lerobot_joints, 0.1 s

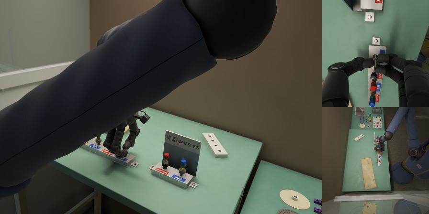R joints 30 134 -28 135 -67 31 -14, 336 -608 34, 1 0 -100, -69 72 -1, 2, tips 0 -14 159, 15 12 160, -15 8 159. Torso joints 433. Base. Camera -394 -479 501, 88 -30 -37, -28 -95 9
{"j1.pos": 29.5, "j2.pos": 134.3, "j3.pos": -28.3, "j4.pos": 135.5, "j5.pos": -66.7, "j6.pos": 31.1, "j7.pos": -14.0, "grip.pos": 1, "thumb_x.pos": 0.0, "thumb_y.pos": -13.9, "thumb_z.pos": 158.6, "index_x.pos": 15.2, "index_y.pos": 12.4, "index_z.pos": 160.5, "middle_x.pos": -15.2, "middle_y.pos": 7.7, "middle_z.pos": 159.1, "t1.pos": 432.6, "forward.pos": 0.0, "left.pos": 0.0, "turn_left.pos": 0.0}

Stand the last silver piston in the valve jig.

{"j1.pos": 29.4, "j2.pos": 134.1, "j3.pos": -28.4, "j4.pos": 135.5, "j5.pos": -66.6, "j6.pos": 30.8, "j7.pos": -13.9, "grip.pos": 0, "thumb_x.pos": 0.0, "thumb_y.pos": -11.5, "thumb_z.pos": 157.2, "index_x.pos": 15.2, "index_y.pos": 8.3, "index_z.pos": 158.4, "middle_x.pos": -15.2, "middle_y.pos": 7.6, "middle_z.pos": 159.1, "t1.pos": 432.6, "forward.pos": 0.0, "left.pos": 0.0, "turn_left.pos": 0.0}
